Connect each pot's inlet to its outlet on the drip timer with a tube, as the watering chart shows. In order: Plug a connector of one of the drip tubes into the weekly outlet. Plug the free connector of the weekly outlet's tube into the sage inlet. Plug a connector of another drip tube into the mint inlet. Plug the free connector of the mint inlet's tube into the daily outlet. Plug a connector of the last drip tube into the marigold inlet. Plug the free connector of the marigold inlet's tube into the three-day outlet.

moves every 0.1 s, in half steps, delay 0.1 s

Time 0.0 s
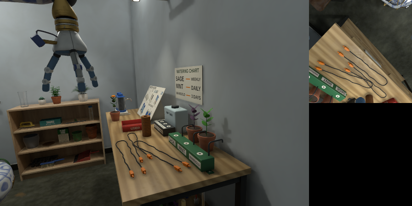C510 R440503377501600500442500581142t500418647i571541647m429541647e360446360

hold
B502501500
B506503500
B512505500
B518508500
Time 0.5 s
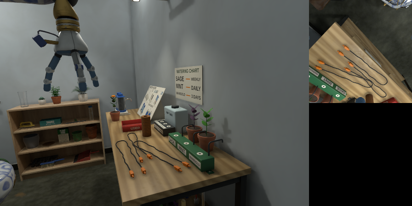C510 R440503378501600501442500581142t500418647i571541647m429541647e360446361

B524510500
B529513500
B534515500
B538516500
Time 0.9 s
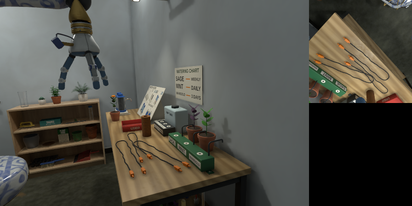C510 R447503389501600501442500581142t500418647i571541647m429541647e366446370

B541517500
B543518500
B544519500
B545520500
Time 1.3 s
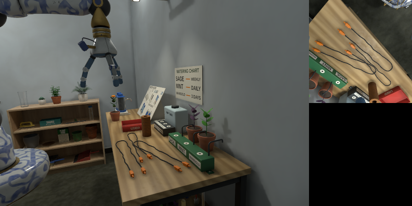C510 R457503406501600500442500581142t500418647i571541647m429541647e376446386

B546520500
B545519500
B542518501
B539517501
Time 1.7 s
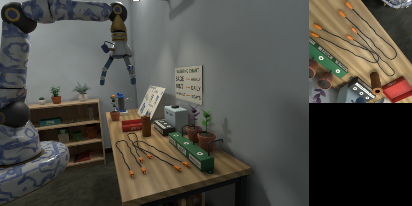C510 R468503425501600500442500581142t500418647i571541647m429541647e387446405

B536516500
B533514500
B528512500
B522510500
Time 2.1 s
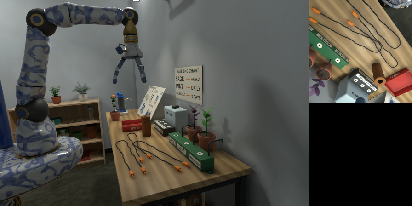C510 R476503438501600500441500581142t500418647i571541647m429541647e396446420

B516507500
B511504500
hold
hold
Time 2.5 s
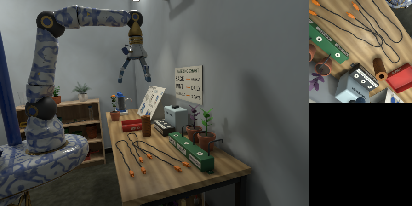C510 R480503445501600500441500581142t500418647i571541647m429541647e401446427

hold
hold
hold
R500478500t500505500i496498500m504498500
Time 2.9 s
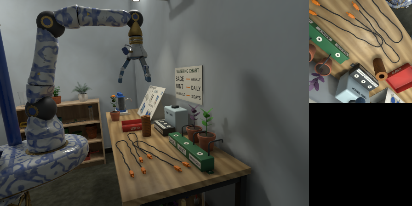C510 R481503445501600500441500581142t500418647i571541647m429541647e401446427

R498464501497502500500t500510500i491495500m509495500
R494490505488504497500t500512500i490494500m510494500
R490530507478508494500t500510500i491495500m509495500
R489568508472514489500t500507500i491495500m509495500
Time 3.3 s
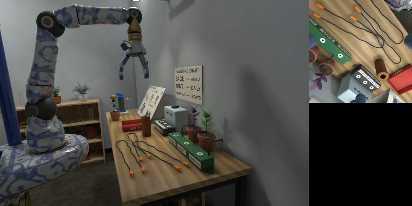C510 R480501446502600494443506582126t500429647i561535647m439535647e401446428

R486596508468516484500t500505500i491495500m509495500
R485608506464514482500t500505500i491495500m509495500
R485610503463514483500t500506500i491495500m509495500
R490610503464512485500t500507500i491494500m509494500
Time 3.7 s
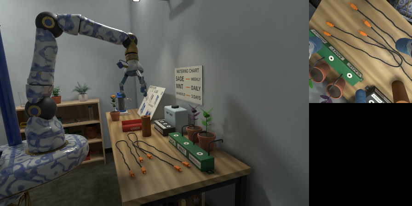C510 R477522446511594469455533583105t500436647i551530647m449530647e398446431

R491612502462510486500t500508500i491494500m509494500
R488612504462508486500t500508500i490494500m510494500
R488612507463508483500t500508500i490494500m510494500
R489610506462508479500t500508500i490494500m510494500
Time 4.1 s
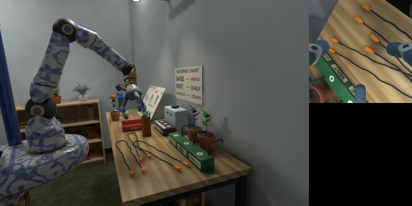C510 R475546446517580442466560573082t500446647i541523647m459523647e409450438

R494610502462506479500t500508500i495498500m505498500
R499606488467504479500t500510500i495498500m505498500
R504596475477502482500t500512500e563574558
R506574468487502490500t500505499i492495498m508495498
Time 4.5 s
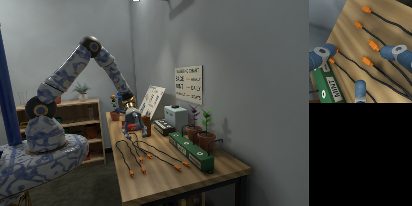C510 R474570444525558423480581555064t500457647i533519647m467519647e427465455

R506548471t500516495i478487491m522487491
R504522482t500503499i497498499m503498499
Rt500501501i506503502m494503502
R500500500
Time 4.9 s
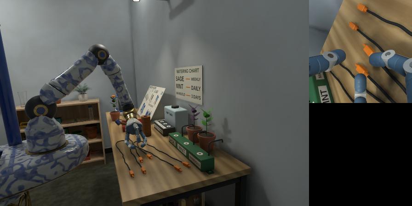C510 R475579439526555420483584552038t500468645i521512643m479512643e434473460

hold
R500500500499500498500t500502500i497499500m503499500
R501506502t500508500i491495500m509495500
R505514504t500512500i490494500m510494500
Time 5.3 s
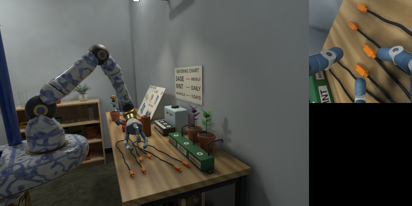C510 R475579439526554420483584551052t500465647i529517647m471517647e434473460

R507522502t500503499i497498499m503498499
R509528498t500508497i490494496m510494496
R508530494t500504500i498499500m502499500
R507528490t500506499i494496498m506497498
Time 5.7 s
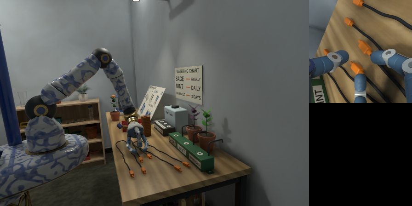C510 R477584439526554420483584551030t500475645i519511645m481511645e436477462

R506520488t500508497i490494495m510494495
R504512489t500498501i501501501m499501501
R502510493t500503499i497498499m503498499
R502510499t500496503i507504504m493504504
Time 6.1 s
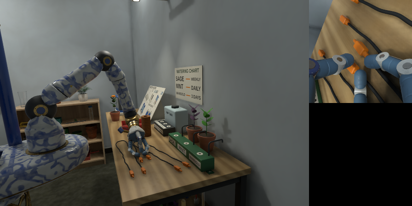C510 R478588437526554420483584551019t500480645i514508644m486508644e439480462

R500506500i507505503m494504503
R499504498i508507504m493506504
R492504496i508508504m492507503
R488504494i509509504m492507503
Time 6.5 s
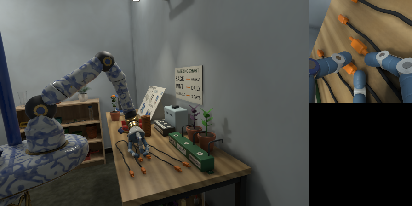C510 R478589437526554420483584551022t500477647i515506644m483508645e439481462

R489504488i509510504m494507503
R491504482i510511504m496508503
R498506474i510511504
R505506469i510511505m500507502
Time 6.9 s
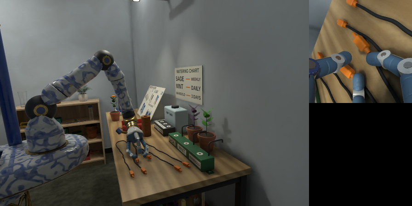C510 R476589435526554420484584552029t500477647i517508645m477510647e438480462

R508506474i510511504m501507501
R507508480i509512504m501507501
R507508485i509512504m501507501
Rm501507501
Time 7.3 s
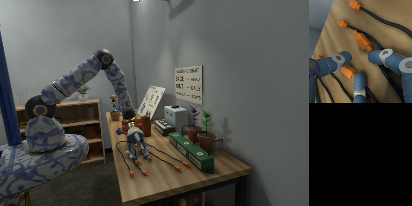C510 R477588432526555420483584552030t500477647i520509646m478511647e439479460

Ri508513504
Ri507513504m501506500
Rt500503500i501507503m504502500
R500508490t500509500i493499501m509496500
R500506490t500509500i491498501m509496500
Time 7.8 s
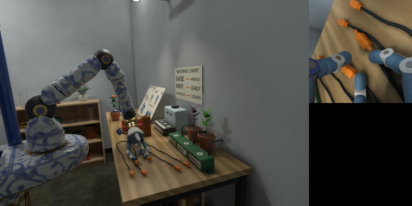C510 R477588432526555420483584552030t500477647i521510646m479511647e439479460

R502504493t500505498i493499498m507497497
Rt500502500i497501500m503500500
Rt500502500i497501500m502500500
Rt500506498i492497497m507497497
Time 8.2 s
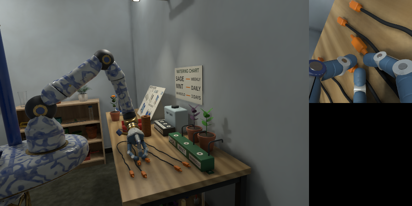C510 R478589430526554420483584552012t500486646i513505646m488506645e439479460

Rt500501500i499501500m501501500
Rt500501499i498501499m502500499
Rt500506498i493497497m507497497
Rt500500501i500501501m499501501
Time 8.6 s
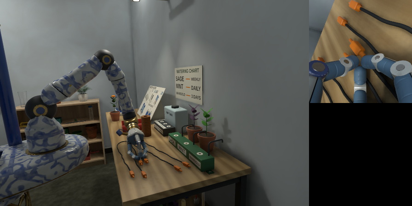C510 R478589430526554420483584551005t500489646i509504645m491505645e439479460

Rt500505498i494497497m506497497
Rt500497501i503502502m496502502
Rt500504498i495498498m504498498
Rt500498502i503502503m497502503
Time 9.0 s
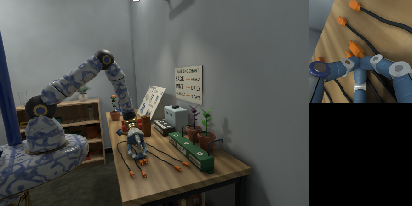C510 R478589430526554420483584551000t500491645i507504644m493504644e439479460

Rt500502499i498499499m502499499
Rt500498501i503502502m498502502
Rm498502502
hold
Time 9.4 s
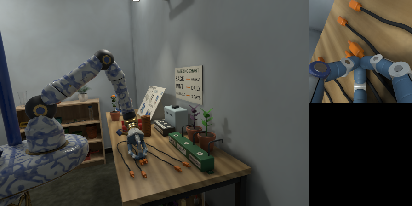C510 R478589431526554420483584551001t500491646i507504645m492504645e439479460

Rm498502502
Rm498502501
R500498500t500498500i504503501m496503501
R497494502
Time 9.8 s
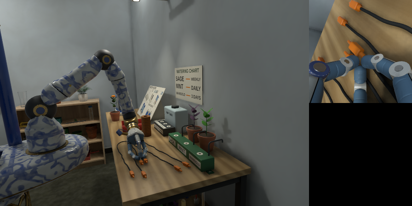C510 R478589431526554420483584551005t500489646i509505646m491505647e439479460

R494494505499500498500i504503501m496503500
R489498506
R489504506i500501500m499501500
R495506504i499500500m501500500
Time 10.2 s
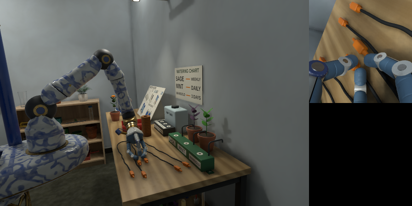C510 R476588431527553420484585551012t500487646i513507647m487507647e438479461

R498508501
R500510500i499500500
R500508500m502501500
Rm502503500
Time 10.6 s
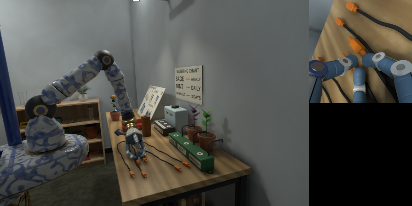C510 R476589432527553420484585551010t500487646i511504646m487505647e439480461

Ri500504501
Ri500505501m502505500
Ri500506501
Ri500507501
Rm502506501
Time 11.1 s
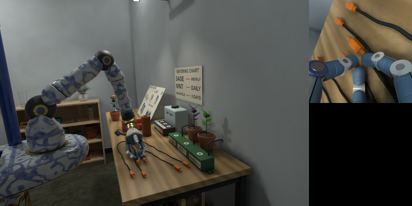C510 R476589432526553420484585551009t500487646i511503646m488504646e439480461

R502504499501500502500t500495500i504510501m497509501
R503502498505500504500t500489500i510514501m491512500
R506502498511500504500t500488500i514517501m487515500
R508502501516500505500i515517501m485515501
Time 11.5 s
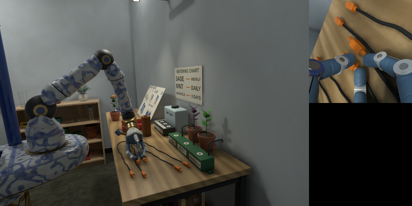C510 R476589432526556421483583553017t500480646i514506644m487507644e439479460

R512502503518500507500i515517502m486514502
R515502504515500507500i513517503m487513503
R516504505511500504500i511516504m488512504
R516504505m488511504
